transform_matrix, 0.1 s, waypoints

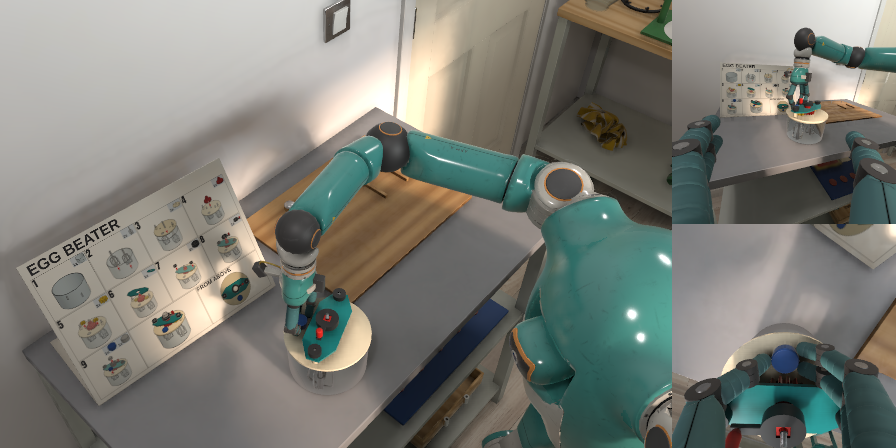R 536 -167 116, 2 0 -100, -38 -92 -1, 26, tips 0 -22 144, 12 21 146, -12 22 145. L 453 196 199, 36 -93 -7, -93 -37 0, 126, tips 0 75 145, 12 -74 147, -12 -74 147. Base. Camera 574 609 1170, -9 -69 -72, -99 14 0
right matrix: 0.924 -0.382 0.025 0.536 -0.382 -0.924 -0.002 -0.167 0.023 -0.008 -1.000 0.116; gripper: 0.026; thumb: 0.000 -0.022 0.144; index: 0.012 0.021 0.146; middle: -0.012 0.022 0.145
left matrix: 0.023 -0.931 0.365 0.453 -0.065 -0.365 -0.929 0.196 0.998 -0.002 -0.069 0.199; gripper: 0.126; thumb: 0.000 0.075 0.145; index: 0.012 -0.074 0.147; middle: -0.012 -0.074 0.147
base: 0.000 0.000 0.000

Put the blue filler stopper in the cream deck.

right matrix: 0.927 -0.373 0.023 0.536 -0.374 -0.928 0.000 -0.167 0.021 -0.008 -1.000 0.121; gripper: 0.027; thumb: 0.000 -0.022 0.145; index: 0.012 0.022 0.146; middle: -0.012 0.022 0.146
left matrix: 0.024 -0.930 0.366 0.453 -0.066 -0.367 -0.928 0.196 0.998 -0.002 -0.070 0.198
